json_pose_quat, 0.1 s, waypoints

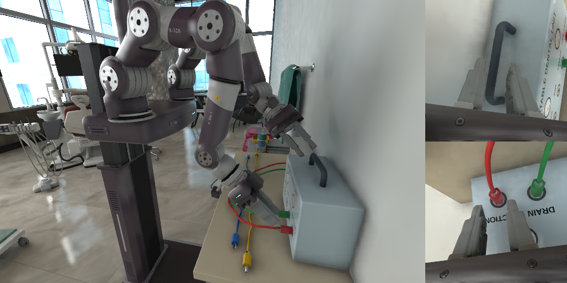R 465 -243 89, 72 -5 -69, 7 100 0, 28. L 545 -133 234, 59 -52 -61, -72 -1 -69, 28. Base. Camera 427 -664 428, -25 91 -33, 97 25 -3
{"right": {"position": [0.465, -0.243, 0.089], "rotation": [0.395, 0.030, 0.918, -0.013], "gripper": 0.028}, "left": {"position": [0.545, -0.133, 0.234], "rotation": [0.075, -0.561, 0.700, -0.436], "gripper": 0.028}, "base": [0.000, 0.000, 0.000]}

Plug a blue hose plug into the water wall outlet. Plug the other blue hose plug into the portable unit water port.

{"right": {"position": [0.450, -0.242, 0.085], "rotation": [0.386, 0.130, 0.911, -0.054]}, "left": {"position": [0.536, -0.063, 0.225], "rotation": [0.182, -0.571, 0.698, -0.393]}, "base": [0.000, 0.000, 0.001]}
